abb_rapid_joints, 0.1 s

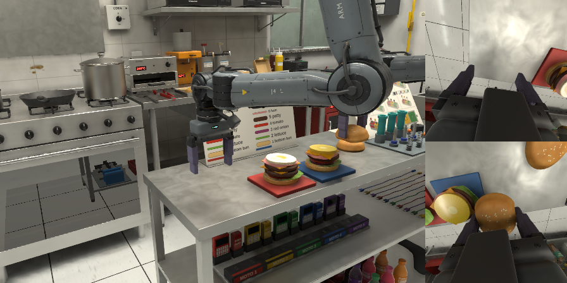R joints -28 3 -6 118 -20 -90 27, 260 -195 921, 0 -1 -100, 0 -100 1, 79. L joints -21 -10 23 114 -18 -91 -6, 284 329 916, 0 0 -100, 1 -100 0, 94. Torso joints 630. Base. Camera -453 735 1246, 83 -46 -30, -50 -87 -3
T_ROB_R: MoveAbsJ [-27.8,3.4,-6.1,118.3,-19.8,-90.5,26.8], vmax, fine, tool0;
T_ROB_R: g_MoveTo 78.8;
T_ROB_L: MoveAbsJ [-20.6,-9.6,22.9,113.9,-18.2,-91.3,-6.1], vmax, fine, tool0;
T_ROB_L: g_MoveTo 93.8;
Set_torso [630.3];
Set_base [0.0,0.0,0.0];

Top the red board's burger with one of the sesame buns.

T_ROB_R: MoveAbsJ [-23.6,7.3,-17.6,116.2,-17.0,-91.7,36.0], vmax, fine, tool0;
T_ROB_R: g_MoveTo 78.4;
T_ROB_L: MoveAbsJ [-20.6,-9.6,22.9,113.9,-18.2,-91.3,-6.2], vmax, fine, tool0;
Set_base [-0.1,0.0,0.0];
